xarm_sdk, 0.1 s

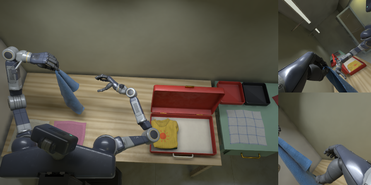R 536 -121 1139, -16 96 -21, 97 20 16, 77, tips 15 1 124, 21 93 126, 4 93 125, -13 93 122, -27 92 108. L 497 82 1377, -5 -61 -79, 6 79 -61, 0, tips 20 -47 122, 22 -60 127, 4 -49 123, -12 -49 122, -28 -51 110. Base. Camera -211 -357 2450, 46 -3 -89, -1 -100 3
right.set_servo_cartesian([535.7, -121.3, 1138.6, 142.8, -74.4, 137.7])
right.set_gripper_position(684)
right.move_thumb(14.5, 0.6, 124.4)
right.move_index(21.5, 92.9, 125.6)
right.move_middle(4.3, 92.8, 125.1)
right.move_ring(-12.9, 93.3, 121.9)
right.move_little(-26.9, 91.8, 108.2)
left.set_servo_cartesian([496.5, 82.3, 1377.3, -142.2, -0.1, 175.3])
left.set_gripper_position(0)
left.move_thumb(20.4, -47.2, 121.8)
left.move_index(21.8, -59.7, 126.9)
left.move_middle(4.0, -49.4, 123.0)
left.move_ring(-12.2, -49.2, 121.7)
left.move_little(-27.7, -51.0, 109.5)
base.move(0.0, 0.0, 0.0)

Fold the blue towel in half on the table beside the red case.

right.set_servo_cartesian([544.1, -118.3, 1146.5, 156.1, -80.3, 123.6])
right.set_gripper_position(699)
right.move_thumb(15.0, 0.2, 124.4)
right.move_index(21.4, 93.3, 125.6)
right.move_middle(4.1, 93.7, 125.1)
right.move_ring(-12.9, 93.9, 121.9)
right.move_little(-27.5, 95.7, 106.6)
left.set_servo_cartesian([496.2, 82.3, 1377.6, -142.2, -0.1, 175.3])
left.move_thumb(19.3, -69.3, 109.4)
left.move_index(19.7, -36.9, 117.6)
left.move_middle(4.7, -46.0, 121.2)
left.move_ring(-12.2, -49.1, 121.7)
left.move_little(-27.7, -51.4, 109.5)
base.move(0.0, -0.2, 0.0)
